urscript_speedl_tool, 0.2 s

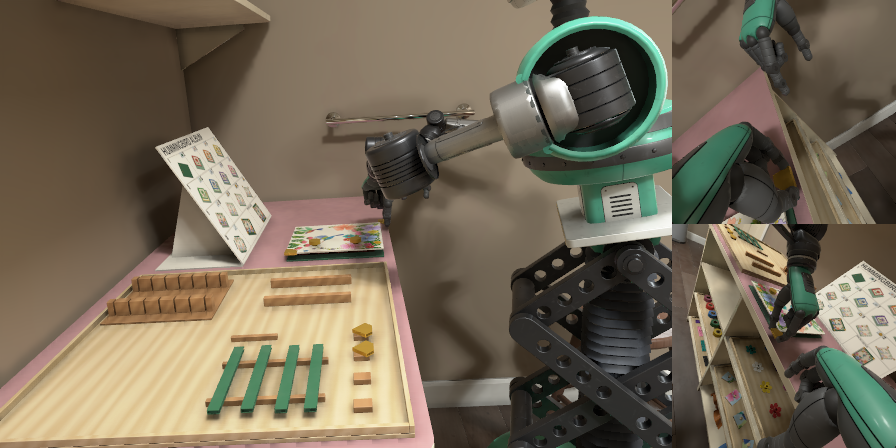R 193 333 1498, -7 98 -16, -73 -16 -67, 53, tips 15 0 124, 15 93 125, 6 43 74, -10 40 66, -21 39 59. L 101 359 1356, -1 100 3, 2 3 -100, 10, tips 15 -30 124, 15 -66 125, 7 -45 62, -10 -43 56, -22 -42 51. Base. Camera 385, -2 26 97, 100 7 0

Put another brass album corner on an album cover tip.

speedl(in_tool([0.000, 0.000, 0.000, 0.00, 0.00, 0.00]), a=5) # right
rq_move(114) # right
set_thumb([0.000, 0.000, 0.000]) # right
set_index([0.000, 0.000, 0.000]) # right
set_middle([0.000, 0.000, 0.000]) # right
set_ring([0.000, 0.000, 0.000]) # right
set_little([0.000, 0.000, 0.000]) # right
speedl(in_tool([-0.004, 0.005, -0.002, 0.00, 0.00, 0.00]), a=5) # left
rq_move(255) # left
set_thumb([0.000, 0.000, 0.000]) # left
set_index([0.000, 0.000, 0.000]) # left
set_middle([0.000, 0.000, 0.000]) # left
set_ring([0.000, 0.000, 0.000]) # left
set_little([0.000, 0.000, 0.000]) # left
set_base([0.000, 0.000, 0.00])
